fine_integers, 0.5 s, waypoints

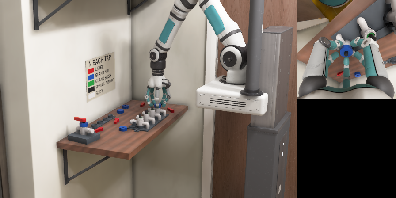R 494 -106 65, 0 0 -100, 100 10 0, 46, tips 0 -31 147, 30 -10 147, 19 25 146, -18 25 146, -30 -10 146. Base. Camera -485 1873 666, 45 -86 -25, -89 -46 0
49391,-10614,6468,21090,23267,13,4601,0,-3096,14679,2971,-1006,14695,1855,2520,14648,-1817,2484,14638,-2958,-967,14635,0,0,0

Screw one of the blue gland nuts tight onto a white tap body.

49379,-10637,6490,6488,30685,-79,4628,0,-3117,14600,3026,-988,14619,1912,2572,14611,-1823,2464,14614,-3003,-1000,14598,-6,8,4
